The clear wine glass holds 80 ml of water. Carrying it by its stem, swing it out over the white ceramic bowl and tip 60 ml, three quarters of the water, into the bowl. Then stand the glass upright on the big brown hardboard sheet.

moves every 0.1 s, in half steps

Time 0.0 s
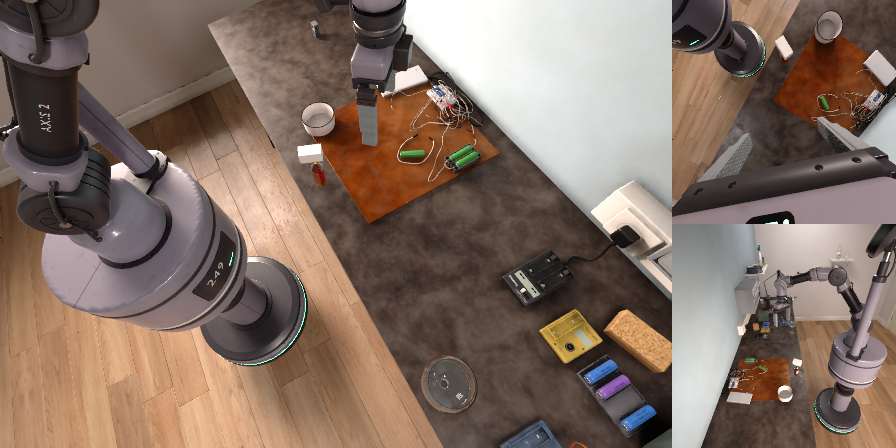C564 R508622355500600500531500595110e432540334

hold
R497502495502504500500
R492504483506508499492
R487510466512516500500
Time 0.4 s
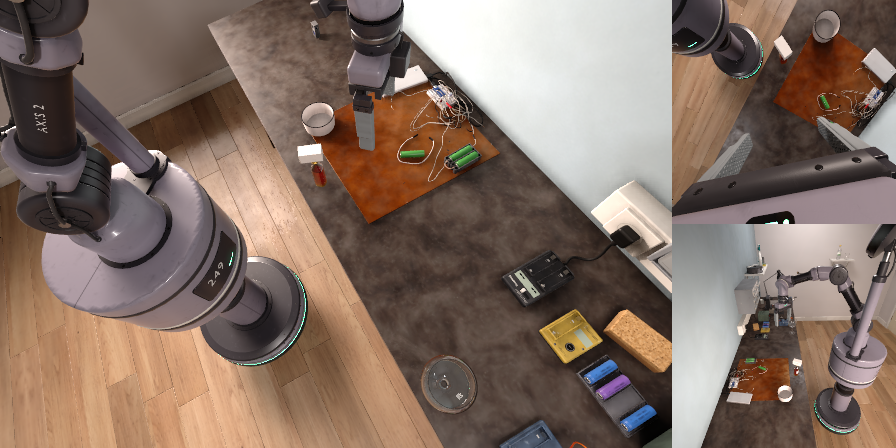C564 R507623353501600503535497594110e431539332

R483514448518524500484
R477524429524534499500
R474530413530542498491
R476536403533546499500
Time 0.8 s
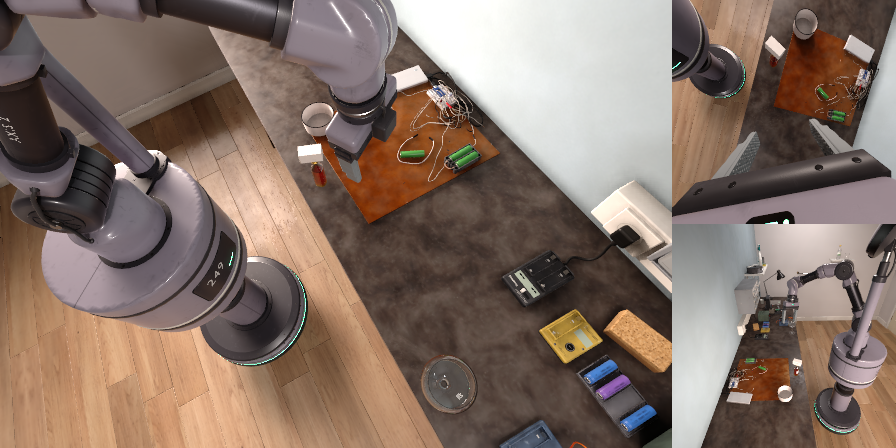C564 R502629336505597523558479578085e425534322

R481542400533546499490
R485548399533546499500
R485550397533546499490
R489552396533546499500
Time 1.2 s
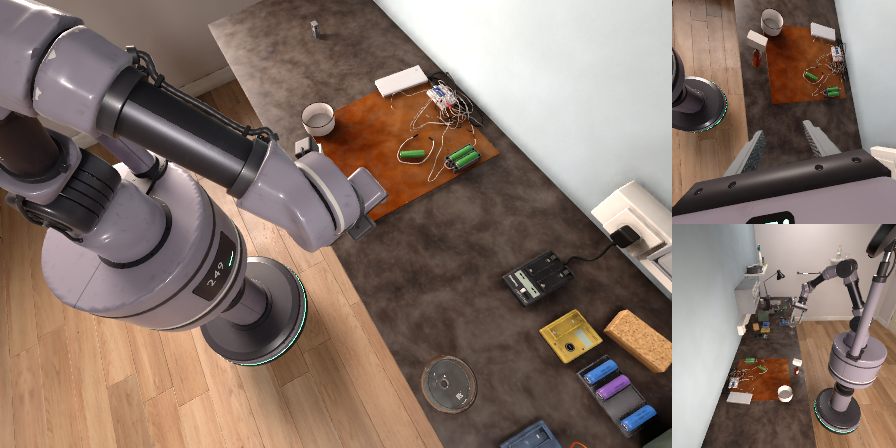C564 R498640314517588543581462545065e424534308

R495556397532548497493
R499560398532548497500
R500562400533546499494
R504564401533546499500
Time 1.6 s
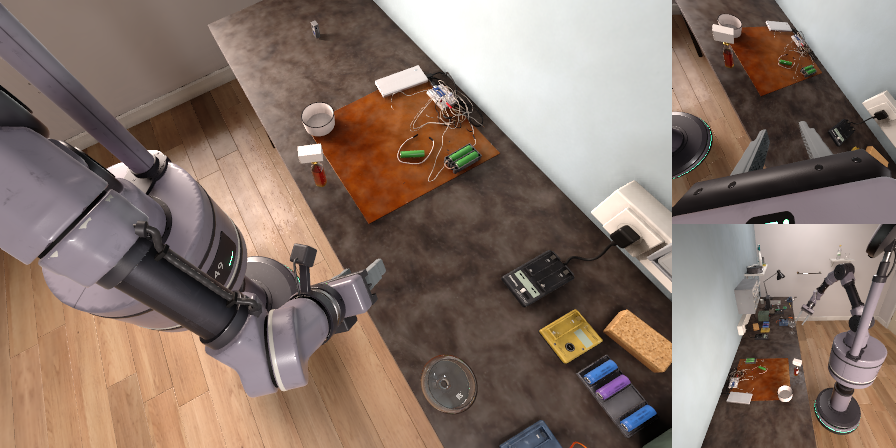C564 R498652292536575555589455504052e428542290

R508566402532548497500
R511566406532548497500
R514568409532548497500
R519568412532548497500
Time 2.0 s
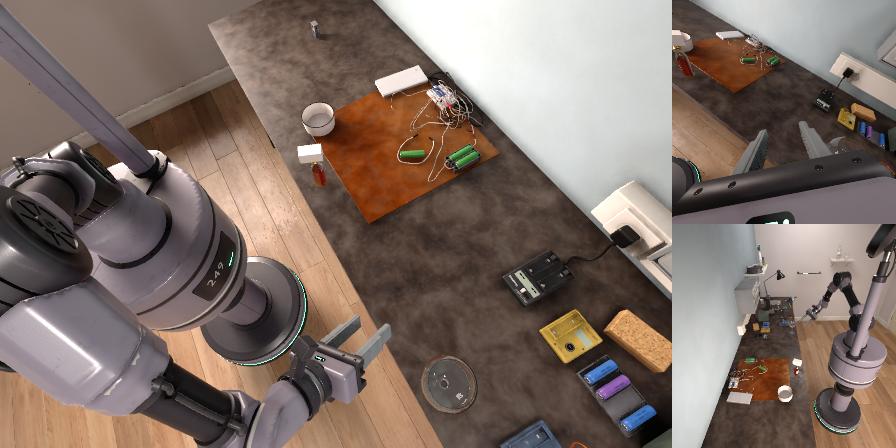C564 R500665274554562557584457466052e431559269

R520568416533550499497
R521568422533550499500
R524566430532550497500
R528564437532548497497
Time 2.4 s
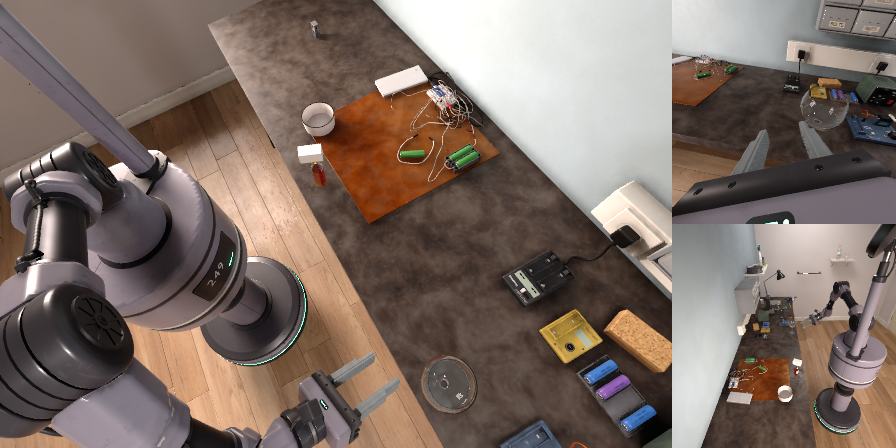C564 R505681254576546546561473426049e431578255

R529562445530548498500
R528556457528546498500
R526548470526542499500
R525538481522534499500
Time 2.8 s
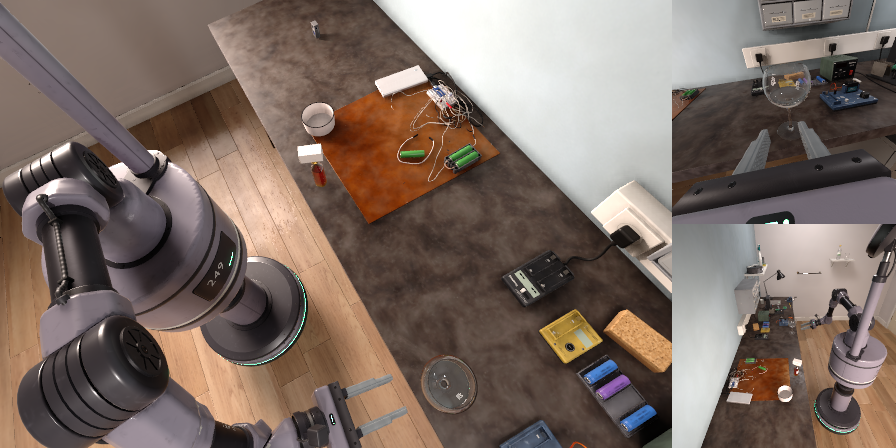C564 R510693245588537529535491407049e432593251

R520530490518528498500
R518522496512520500500
R515514501508514500500
R511508504506508499500
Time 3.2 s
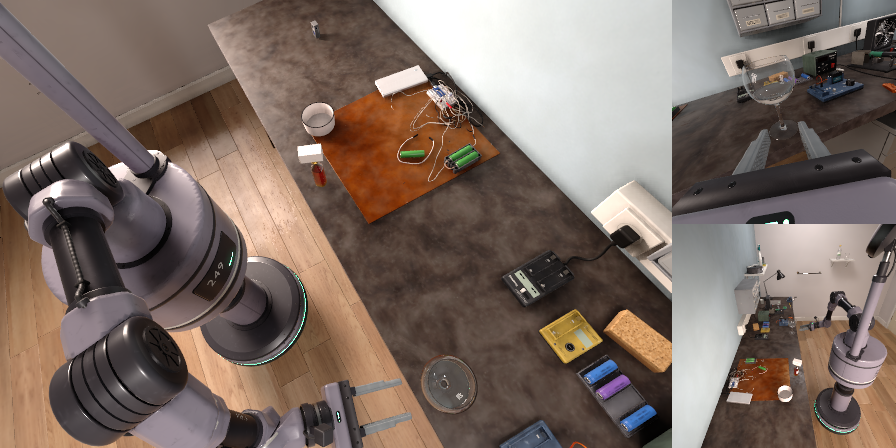C564 R513697244592534520522500402049e435598251

hold
hold
hold
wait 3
R502498502
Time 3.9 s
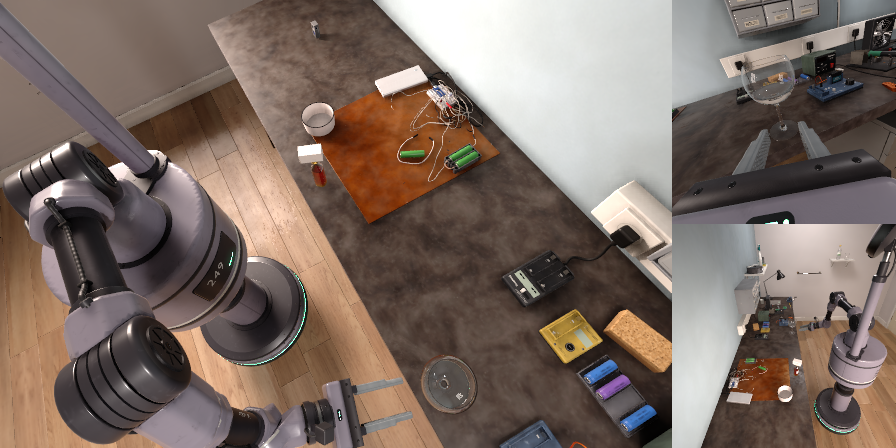C564 R514698244592534520521500402049e435599252

hold
hold
R500502500
R509504504
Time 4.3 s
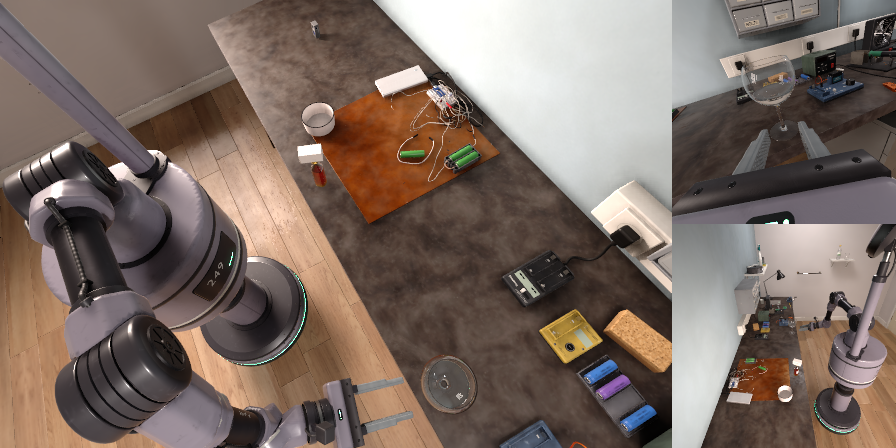C564 R514698244592534520521500402049e435599252

R522506508
R539510512
R553514518
R559516518
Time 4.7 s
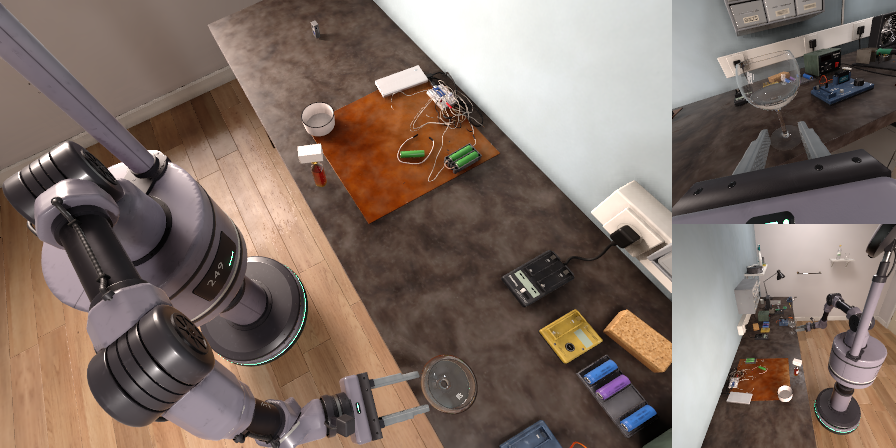C564 R524700247592534521522500402049e440602255

R561514518
R554512515
R548506513
R537504511
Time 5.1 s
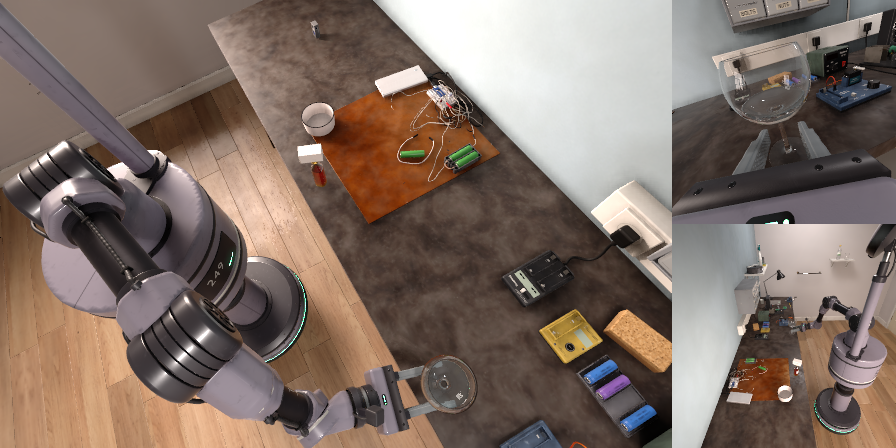C564 R535702251592534521522500402049e446607260

R530502508498502500483
R522502506
R513500501
R506500501
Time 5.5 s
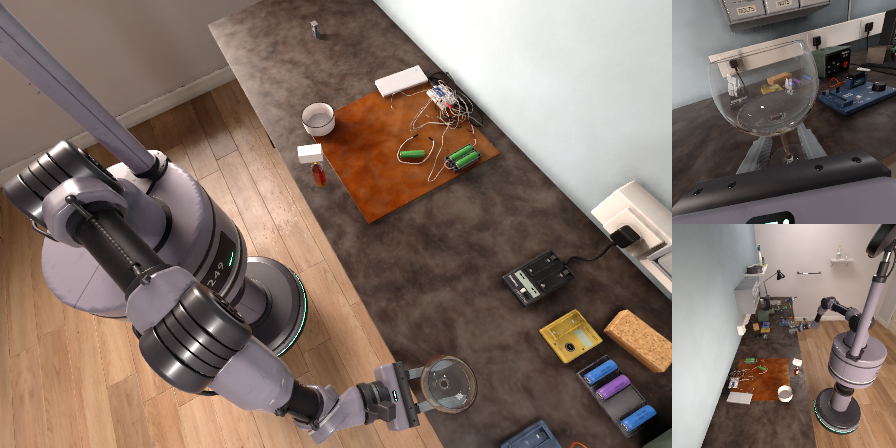C564 R539702251592534520521500402033e448609263

hold
hold
R500500500500500500468
hold
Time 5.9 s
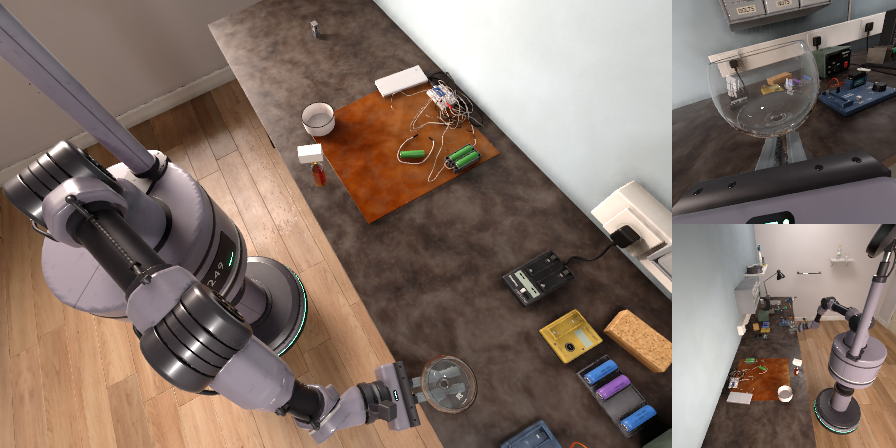C564 R539702252592534520521500402008e448609263

hold
hold
hold
R500492500500500500500
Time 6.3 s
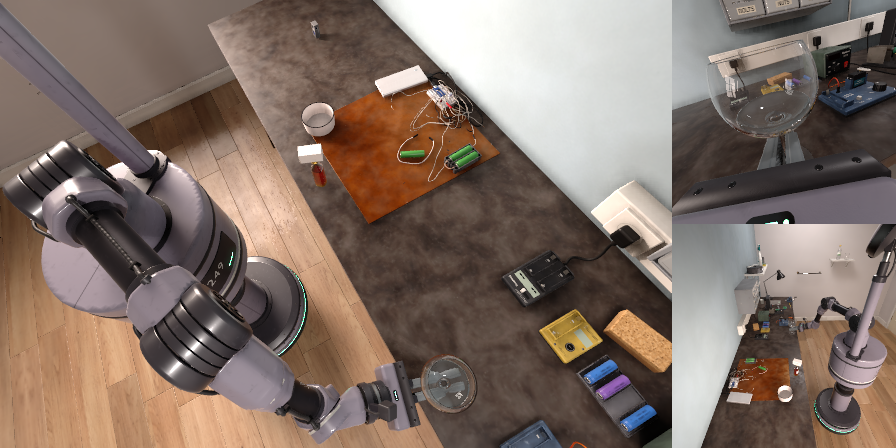C564 R539702252592534520521500402007e448609263

R500480500
R500464500
R500456500
R500462500
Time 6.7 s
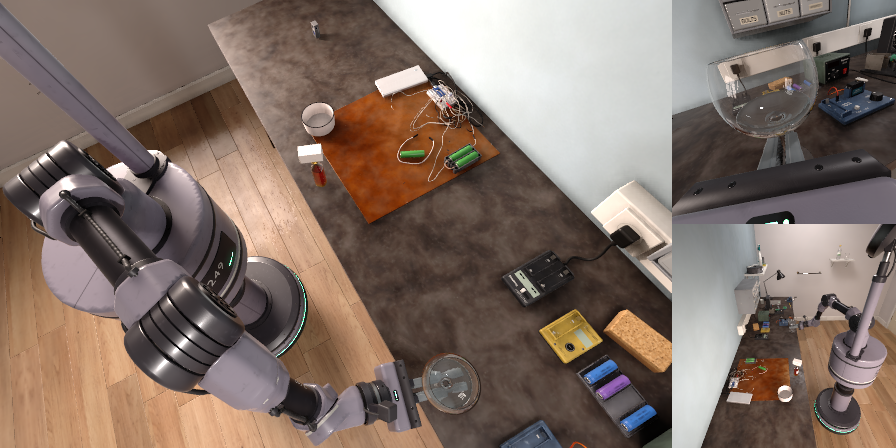C564 R539695252592534519521500402007e448602263

R500474500
R500486500
hold
hold
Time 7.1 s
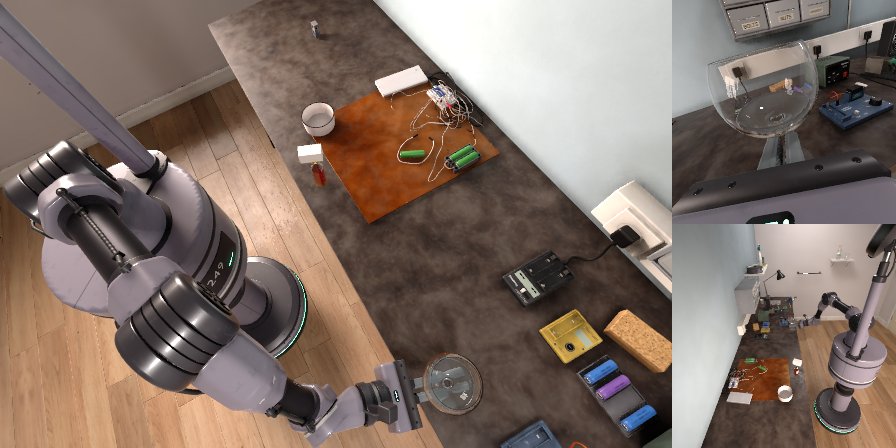C564 R539692252592534520521500402007e448599263

hold
hold
hold
R500500498
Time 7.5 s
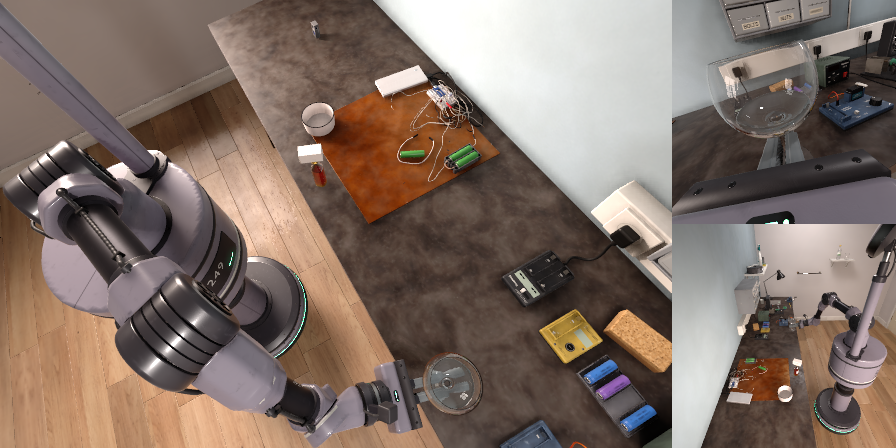C564 R539692252592534520521500402007e448599263

hold
hold
hold
R499498513500496500500
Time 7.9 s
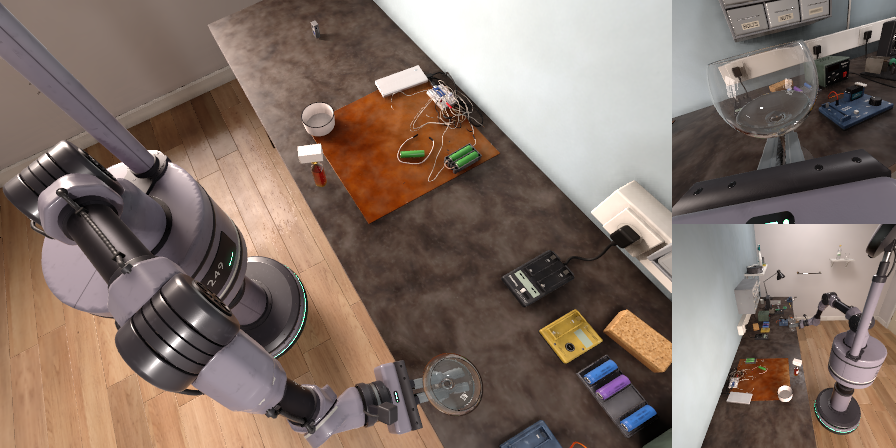C564 R539693252592534520521500402007e448599263

R497496527500492500500
R497494546500486500500
R496494562500482500500
R494492581502476500500
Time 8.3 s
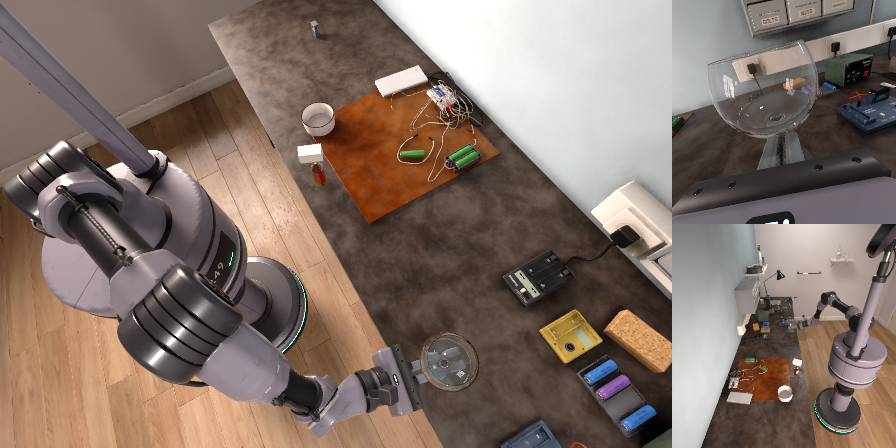C564 R538692263589534530532500405007e449597265

R492490598502470500500
R492490608500466500500
R489492615500464500500
R487490615502464500500
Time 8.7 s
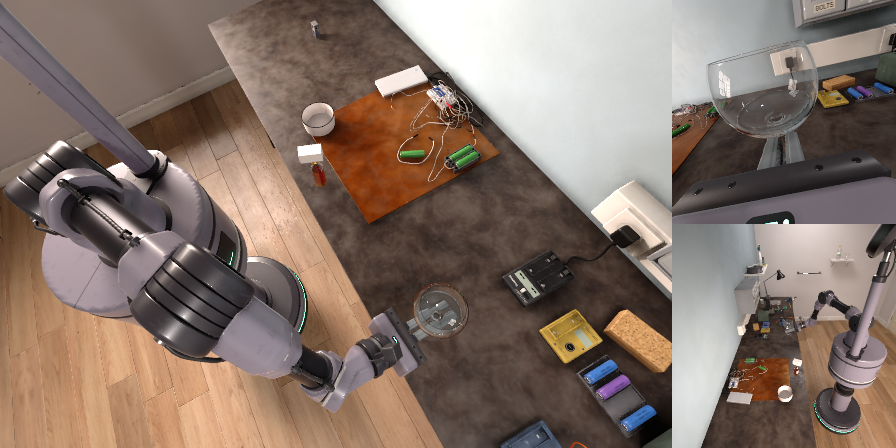C564 R536690286579535550553499415007e453595271

R485490615502464500500
R483492616502464500500
R481492614502466500500
R479494615502466500500
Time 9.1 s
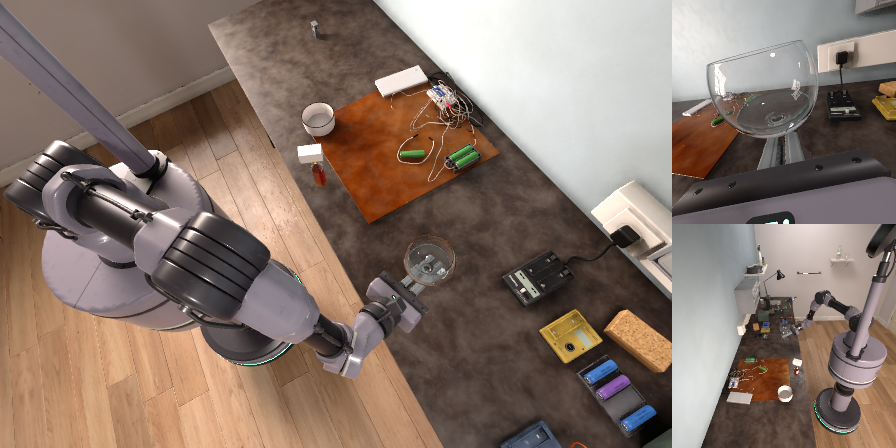C564 R533688311565534568572499431007e458593280

R479494615502466502500
R478494613500468502500
R476494611500468500500
R472496612502468500500
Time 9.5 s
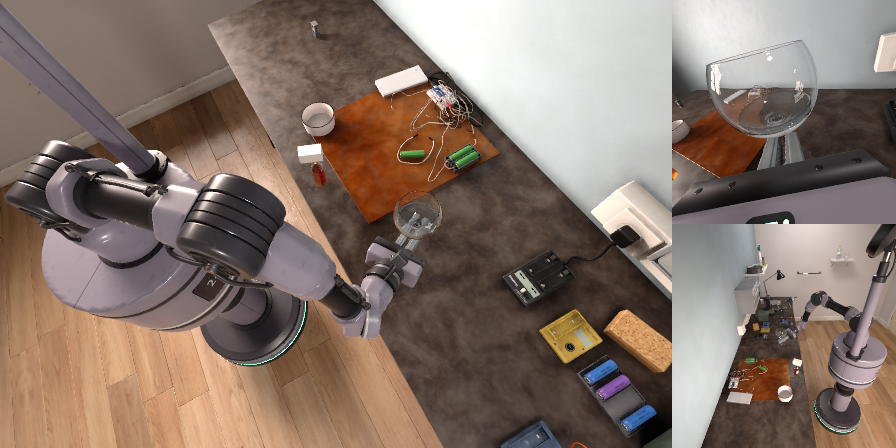C564 R528687336547535581587500450007e463592291

R472496610502468500500
R472498610502468500500
R469498608502470500500
R469498608500470500500
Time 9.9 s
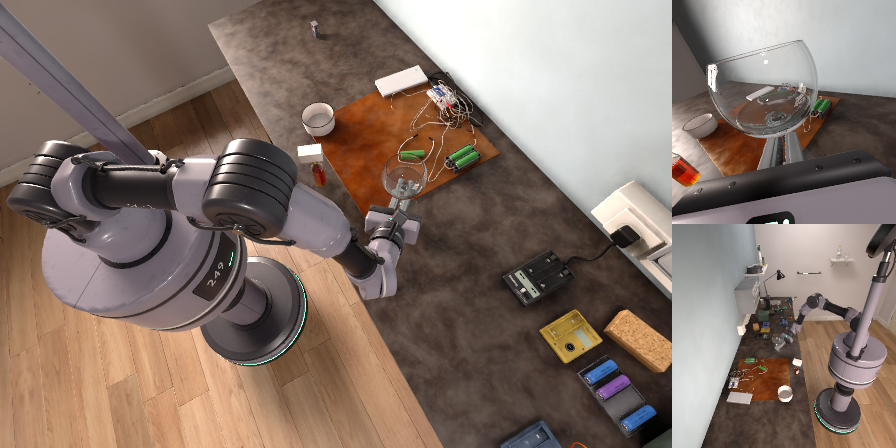C564 R522687360527534590596500471007e467593303

R467500607500470500500
R466500605501470494500
R464502603500468488500
R467500597499470484500
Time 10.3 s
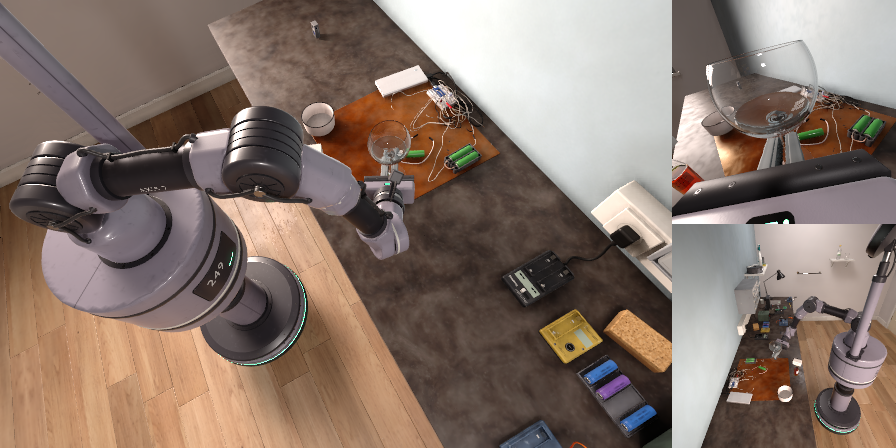C564 R515687382508535594600494494007e469595317

R467502588500470480500
R470502582501470475500
R471504577501472473500
R471504575503474473500
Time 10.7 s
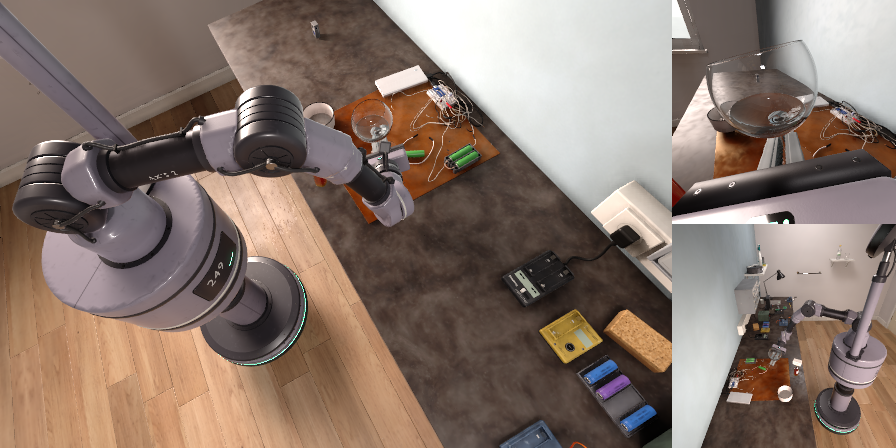C564 R508688400494535594596475515007e469598329

R468504574503474475500
R468504572503474475500
R468504572505474473500
R466504572507474472500
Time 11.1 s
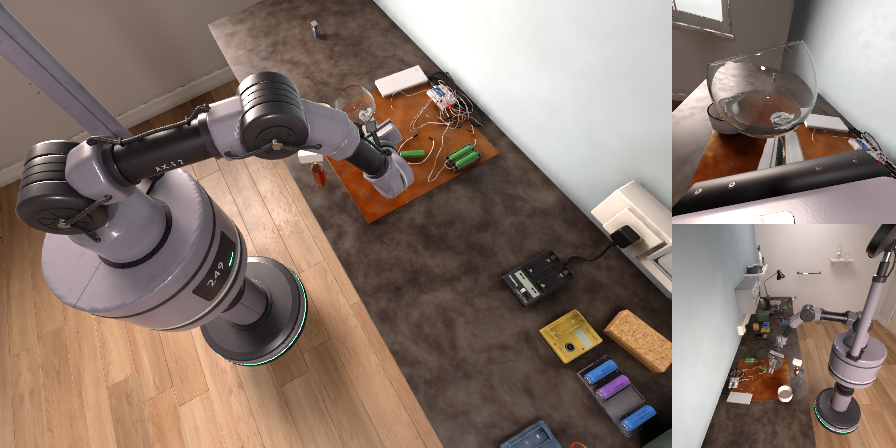C564 R501689416482534592584456533007e467602340

R466506572507476474500
R466506572507476474500
R464508571508476472500
R464508571508478472500
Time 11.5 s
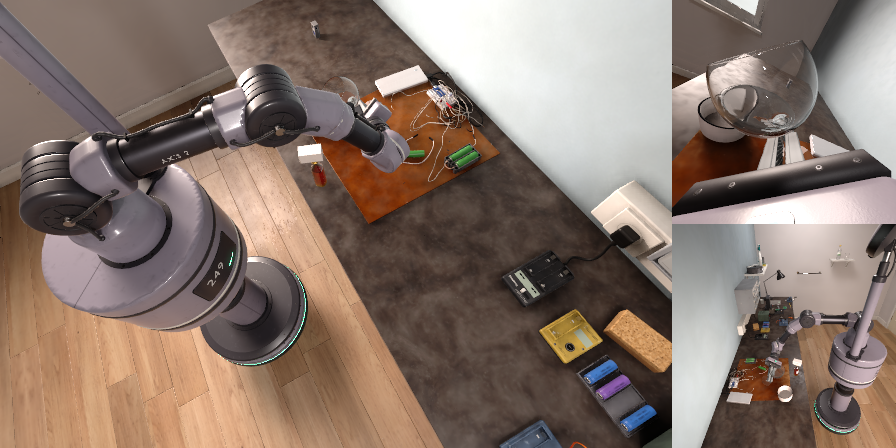C564 R493691432472534590565438544007e464607350

R463510569509480474500
R464508565511480473500
R465510556511482473500
R469508547510486478500
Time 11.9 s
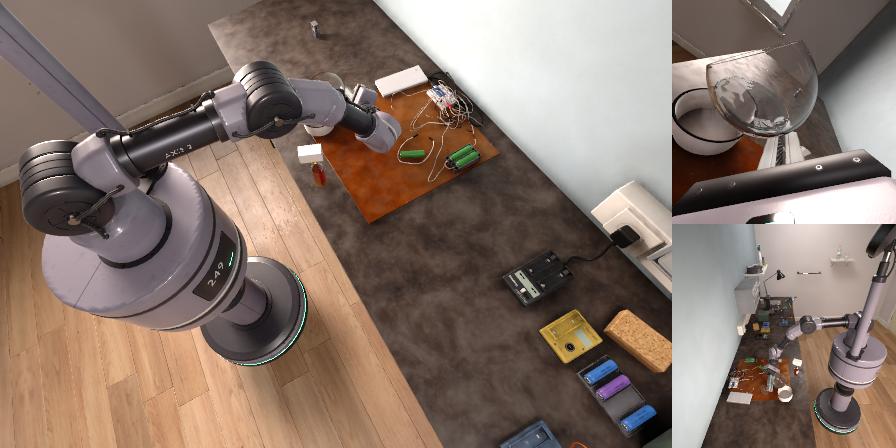C564 R486693446466534587544424547007e460612359

R475506536507490482500
R484504524505494487500
R491502514502496491500
R495502505502498498500
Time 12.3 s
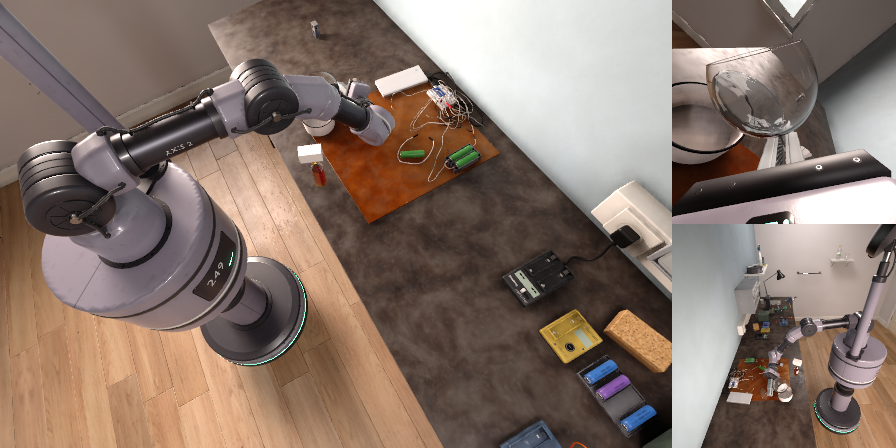C564 R482694450465534587535419546007e458614363

R498500500
hold
hold
hold
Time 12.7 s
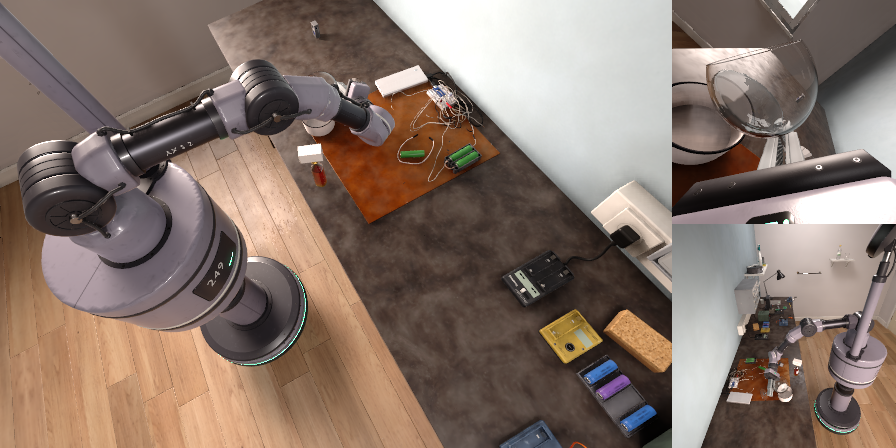C564 R482694450464534587535419546007e458614363

hold
hold
hold
hold
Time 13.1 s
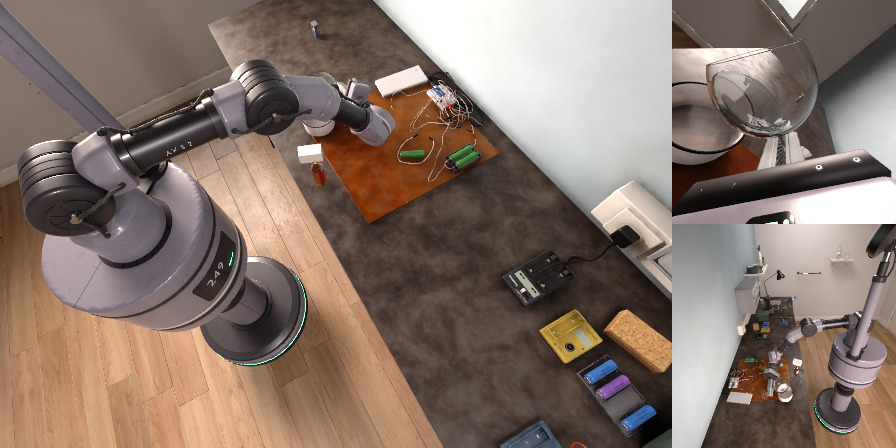C564 R482694450464534587535419546007e458614363

hold
R502498502501498496500
R505498503504496489500
R505498505507494484500
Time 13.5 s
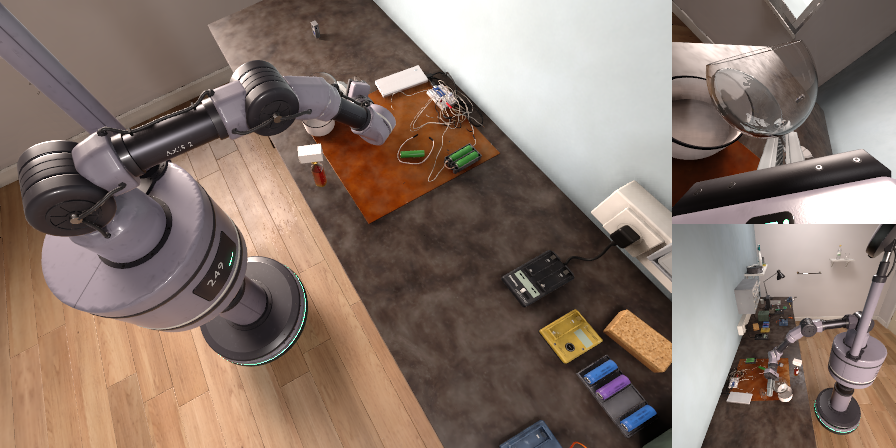C564 R483694451464534587529416545007e458615363

R506496507508492480500
R506494507508492480500
R503492505507492482500
R499492504507494482500
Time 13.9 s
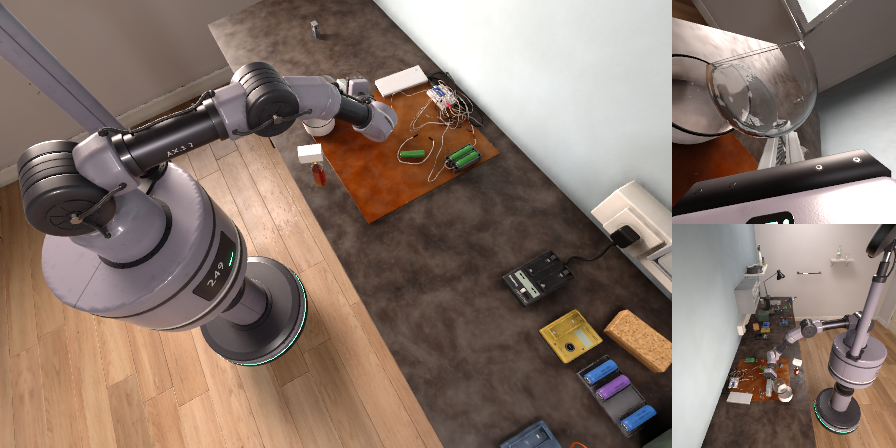C564 R484693452464534587514410541007e458616363

R499492504507494484500
R499492504505494487500
R499492504504494489500
R499492504504496489500
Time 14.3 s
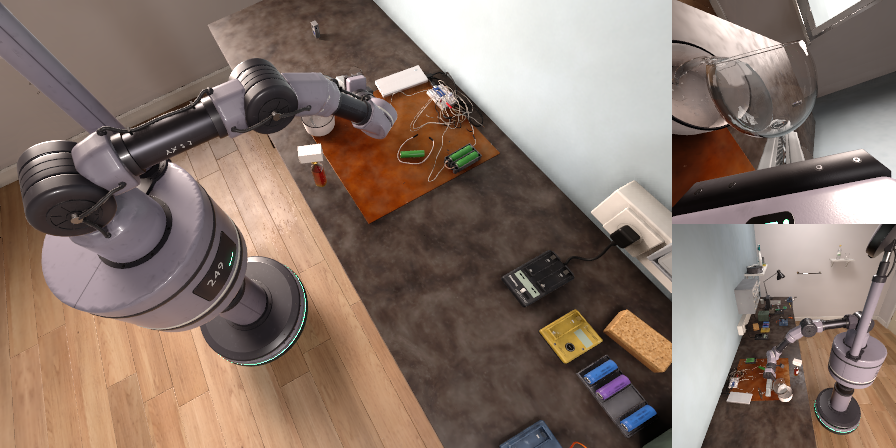C564 R484692453464534587502407537007e458614364

R499490504505496487500
R499490504505494487500
R501490504504494489500
R500492502504496491500
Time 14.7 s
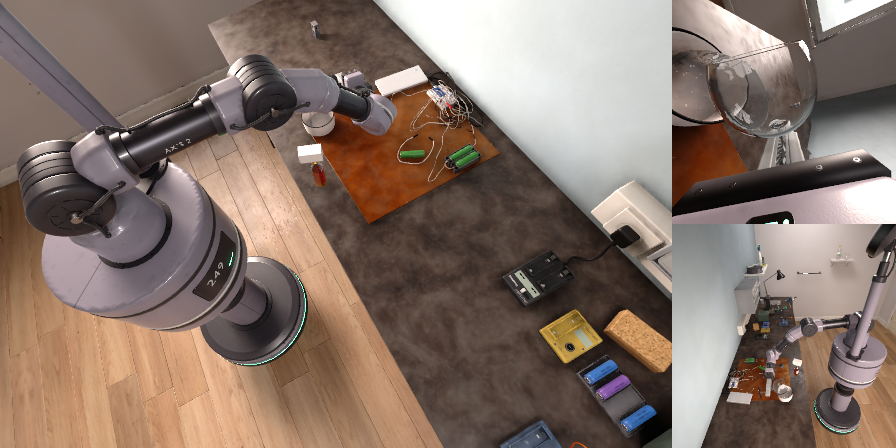C564 R484690454464534587491406534007e457613365

R498492502504496491500
R496492503504496489500
R496492501504496489500
R498492500502496491500
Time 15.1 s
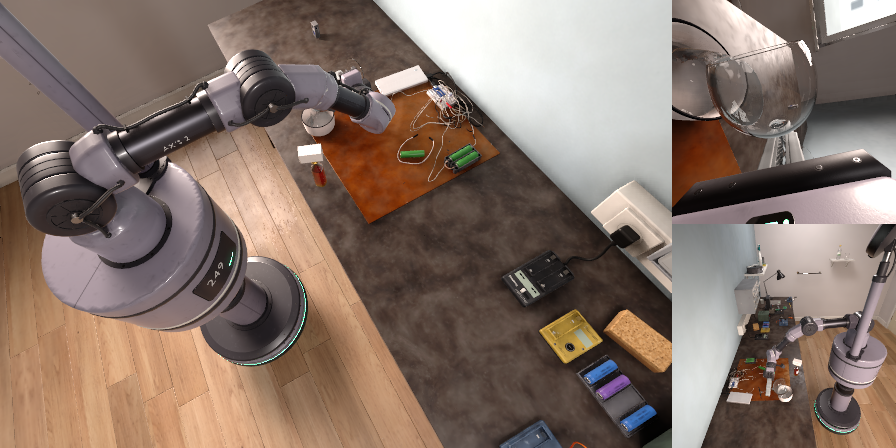C564 R483688455465534587483406530007e457611365

R498492500503496493500
R498492500503498493500
R498494500503498495500
R496496499501498496500
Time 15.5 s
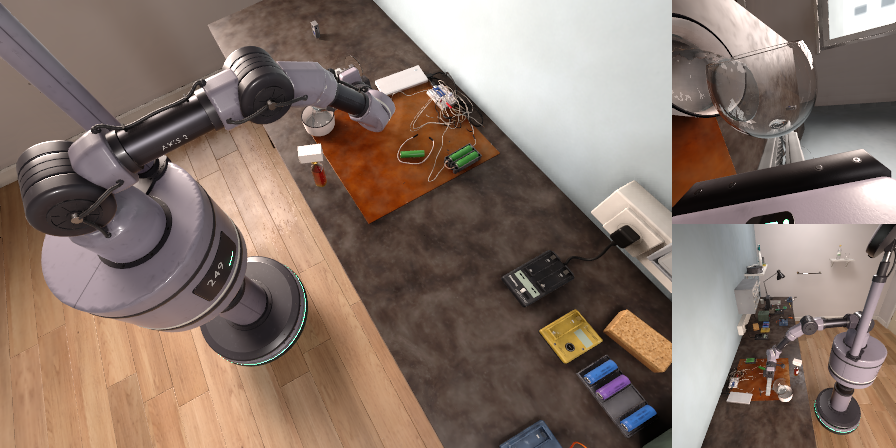C564 R483687455464534587478406527007e457609365

hold
hold
hold
hold
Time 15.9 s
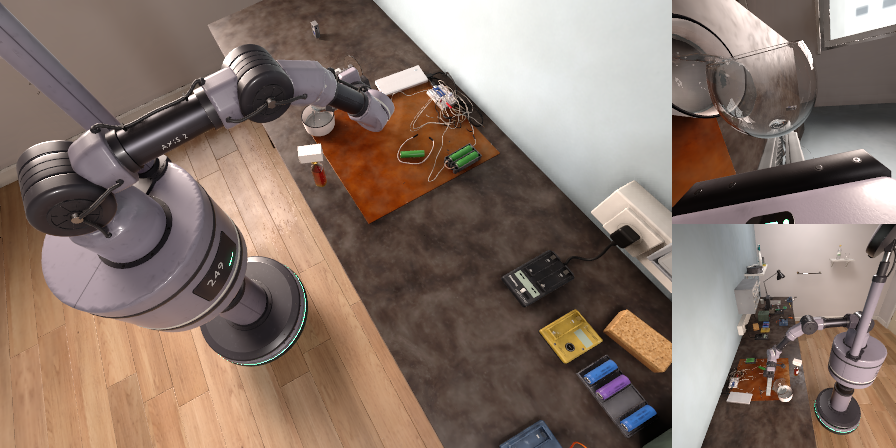C564 R482687455465534587477407528007e457608365

hold
hold
hold
R504504499497502507500
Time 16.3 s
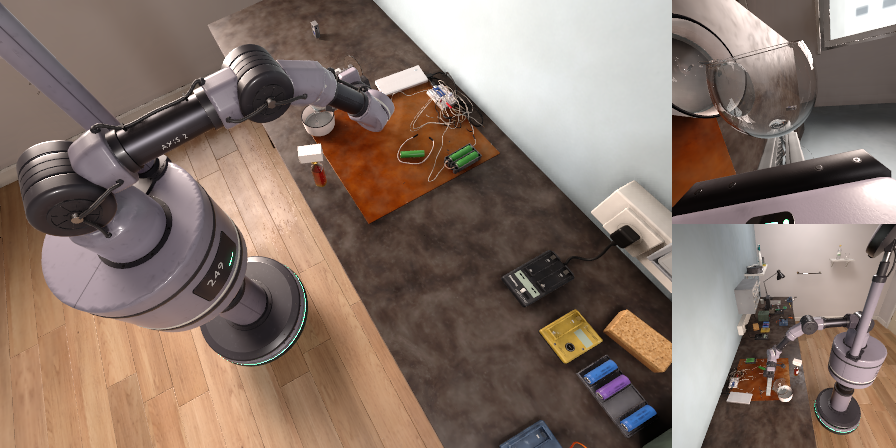C564 R482687455465534587478407528007e457608365

R506510499495504513500
R505516497492508520500
R505518493489512527500
R504520489488512531500
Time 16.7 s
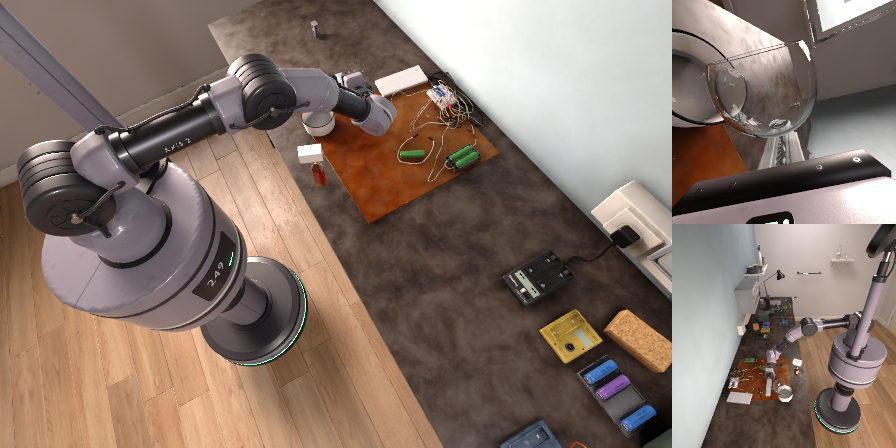C564 R483690454464534587496406535007e457612365

R502518489488512531500
R502514491487512527500
R501510494488510523500
R501506496491506518500
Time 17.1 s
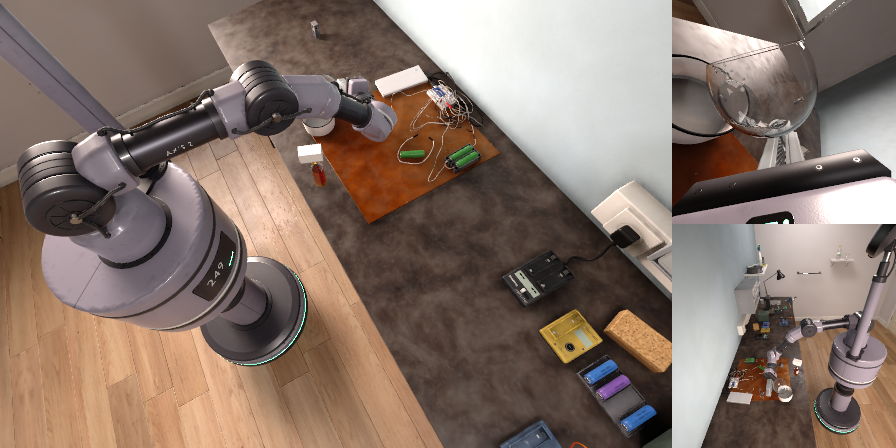C564 R484693452465535587517411542007e458615364

R502504498495504513500
R500502498
R500500498500502502500
hold
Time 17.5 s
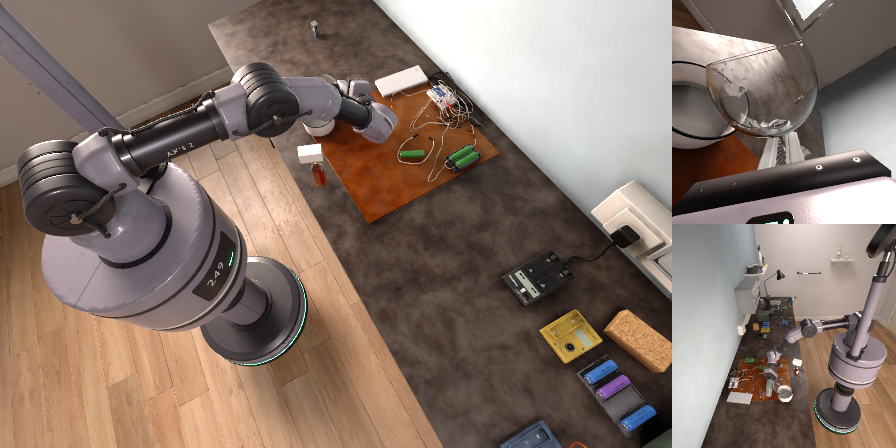C564 R484694452465534587522412543007e458616363

hold
hold
hold
hold
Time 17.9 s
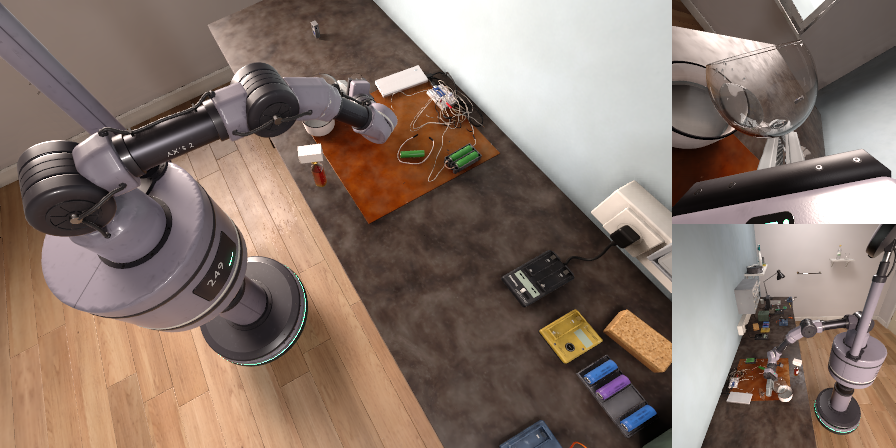C564 R484694452465534587522412543007e458616363

R502498498497502507500
R503496495495504513500
R506494491492508520500
R509494486489510527500
